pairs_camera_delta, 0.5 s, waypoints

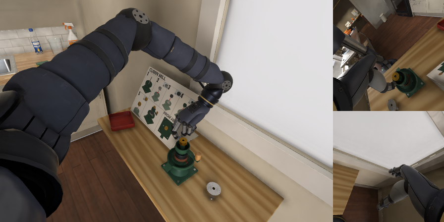R 323 31 176, -5 81 59, 94 -16 30, 96, tips 15 -12 123, 21 106 124, 4 106 125, -13 107 122, -28 104 102. L 67 81 647, -4 81 59, 89 -23 39, 46, tips 15 -17 124, 24 -77 125, 6 -78 125, -10 -40 66, -22 -39 60. Camera 661, 5 -81 -59

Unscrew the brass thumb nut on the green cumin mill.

R: position x=+0 y=+0 z=+0 | L: position x=-2 y=+27 z=+20 grip=-20 thumb thumb_x=+1 thumb_y=-10 thumb_z=-1 index index_x=+0 index_y=+6 index_z=+0 middle middle_x=+0 middle_y=+6 middle_z=+0 ring ring_x=+0 ring_y=+0 ring_z=-1 little little_x=+0 little_y=+0 little_z=+0
